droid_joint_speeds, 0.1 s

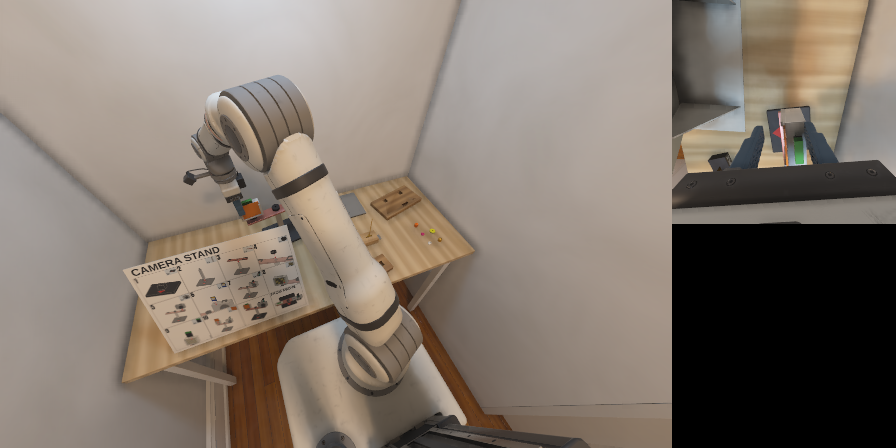R joints -22 33 90 0 57 -75, 600 219 239, 1 1 -100, 99 12 1, 50. Torso joints 507. Base. Camera -5 121 774, 59 -25 -77, -38 -92 0

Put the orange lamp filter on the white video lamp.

[0.00, -0.15, -0.20, 0.00, 0.35, 0.00, 0.55, 0.000, 0.000, 0.000, 0.00]
